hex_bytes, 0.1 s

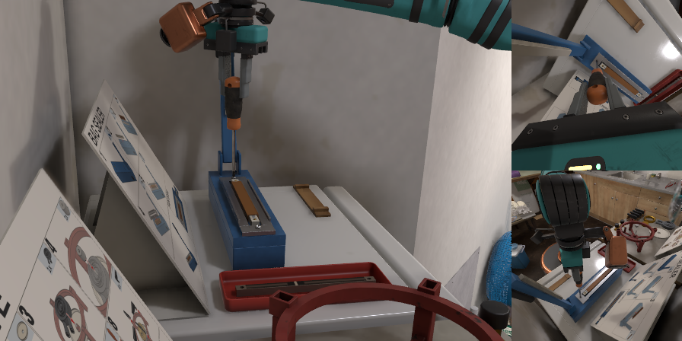R -36 180 1053, -1 100 4, 88 3 -47, 31. Camera 429, 1 31 95, 100 -2 0

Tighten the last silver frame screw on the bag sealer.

7FF80180081280EA3FCDC
